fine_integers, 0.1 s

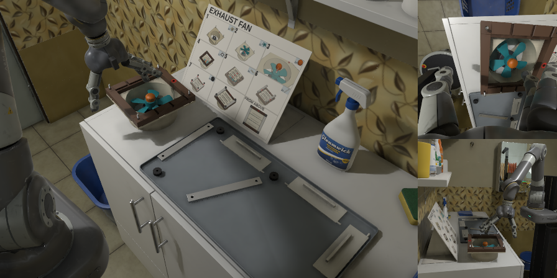R 506 309 146, 14 -1 -99, 97 -22 14, 152, tips 0 -90 177, 30 120 161, 0 88 179, -30 121 160. Camera 26 -464 809, 53 47 -71, 65 -76 -2
50556,30923,14631,23733,19013,1565,15230,0,-8961,17677,3034,12039,16091,0,8838,17854,-3034,12129,15982

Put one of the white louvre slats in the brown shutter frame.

50552,30923,14629,23735,19017,1562,15230,0,-9285,17545,3034,12464,15702,0,8994,17792,-3034,12436,15687
